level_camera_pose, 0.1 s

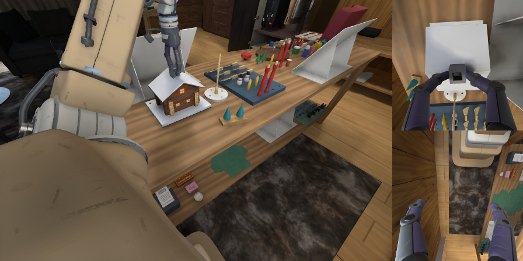R 370 231 -41, 0 100 0, -57 0 82, 126, tips 0 -74 146, 0 74 147. L -87 265 600, 1 100 0, -55 0 84, 25, tips 0 21 145, 0 -21 146. Base. Head 55 45. Camera 442, 0 71 70, 100 0 0
R593558240500600500443500582126t500500500i500500500 L478566400501600500445500584025t500500500i500500500 B500500500 E500500

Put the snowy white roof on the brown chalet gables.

L478568400501600500445500584011t500478491i500532485
